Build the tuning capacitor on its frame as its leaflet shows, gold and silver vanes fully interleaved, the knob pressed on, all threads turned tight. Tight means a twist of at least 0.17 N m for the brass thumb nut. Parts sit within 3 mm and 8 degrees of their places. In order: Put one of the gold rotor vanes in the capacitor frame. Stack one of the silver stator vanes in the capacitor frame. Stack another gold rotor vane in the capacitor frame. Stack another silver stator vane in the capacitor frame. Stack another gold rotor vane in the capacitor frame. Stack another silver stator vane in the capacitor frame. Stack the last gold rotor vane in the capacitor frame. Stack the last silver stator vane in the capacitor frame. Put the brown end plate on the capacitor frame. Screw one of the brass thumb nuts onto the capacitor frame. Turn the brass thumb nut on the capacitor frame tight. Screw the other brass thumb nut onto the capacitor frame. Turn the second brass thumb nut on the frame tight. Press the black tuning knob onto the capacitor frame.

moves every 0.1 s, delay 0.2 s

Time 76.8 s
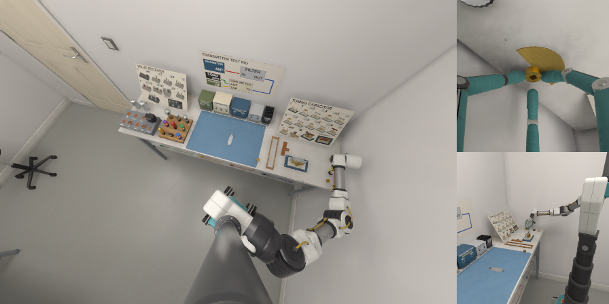C568 R700770345535587535475473593021t500482699i514510699m487507698e625696242

R497482499e505491496
R486471497i497495499
R468465495500502500500
R450465493500510501500
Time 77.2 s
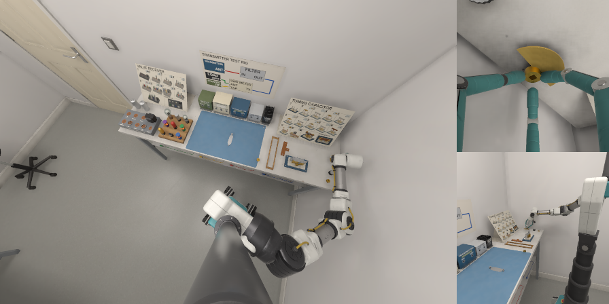C568 R698765344536587535475473593019t500482699i514510699m489506698e626694239

R438466492500522501500
R432469493500533501500i495494498m501500500
R430470494500542501500t500505499i494493497m502499499
R430472495501548501500t500506499m503498499
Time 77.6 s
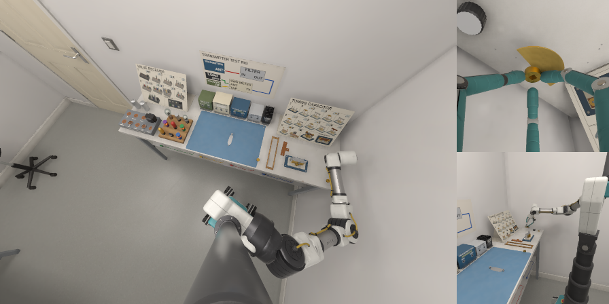C568 R679754341541587526497472596019t500482699i514509699m489506698e627696233

R429476495501550500500t500507499i493492497m503498499
R433484494500547500500t500508498i492491497m503498499
R441491495500541500500e475510544
R449496497500536501500e498481532
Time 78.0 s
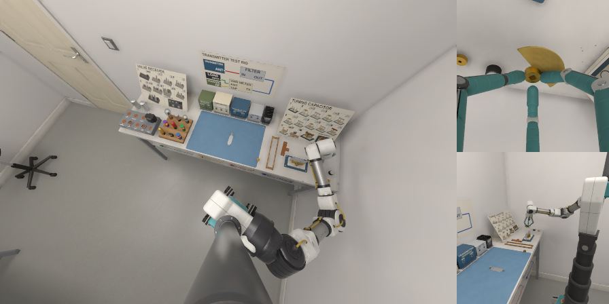C568 R656746337549587501550471582015t500483699i513509699m493504697e618703247

R451499497500535501500i493490497e519449527
R449500494500540501500e524431529
R449501491500541500500e515436531
R456500492500535500500e505455525
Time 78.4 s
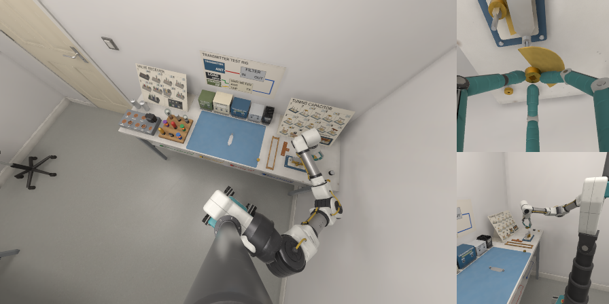C568 R637745334544588480581471551014t500483699i513509699m494504696e621690258

R469500494500525501500e500475517
R483499497e499489508
Rt500505499i497492498m497502501
Rt500503499i499494498m495503501
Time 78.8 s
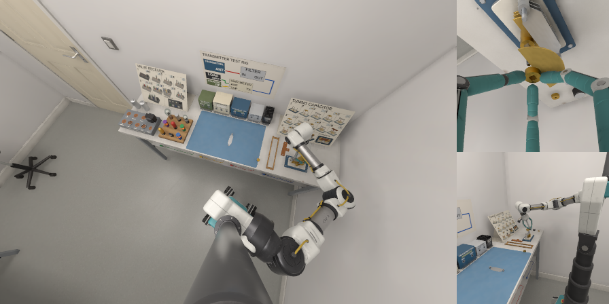C568 R625746330535587466593471521014t500483699i513509699m494504696e622679266

Rt500504499
Rm498501501
hold
hold
